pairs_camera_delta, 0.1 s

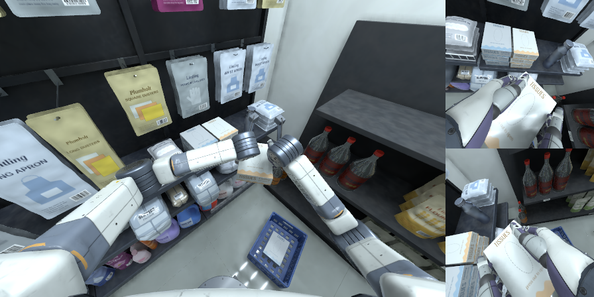R 152 21 638, -56 10 82, 83 10 55, 30, tips 69 87 87, 32 127 112, 5 137 116, -21 129 111, -46 109 96. L 140 20 641, 71 27 66, 66 10 -75, 30, tips 68 -88 86, 32 -128 110, 6 -137 117, -21 -129 111, -46 -109 97. Base. Head 0 45. Camera 1483, 0 -71 -71

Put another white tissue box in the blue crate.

R: position x=-6 y=+0 z=+0 rotation rx=+0.2 ry=-1.1 rz=+0.9 grip=-2 thumb thumb_x=+0 thumb_y=+1 thumb_z=-1 index index_x=+1 index_y=+4 index_z=-3 middle middle_x=+0 middle_y=-5 middle_z=+3 ring ring_x=+0 ring_y=-2 ring_z=+1 little little_x=+2 little_y=-9 little_z=+5 | L: position x=+7 y=+1 z=-3 rotation rx=-0.1 ry=+1.2 rz=-1.0 grip=-1 thumb thumb_x=-1 thumb_y=-1 thumb_z=+0 index index_x=+0 index_y=-1 index_z=-1 middle middle_x=+0 middle_y=+3 middle_z=+3 ring ring_x=+1 ring_y=+1 ring_z=+1 little little_x=+2 little_y=+10 little_z=+7 | base forward=+0 left=+0 turn_left=-0.9 | head pan=+0.1 tilt=+0.1
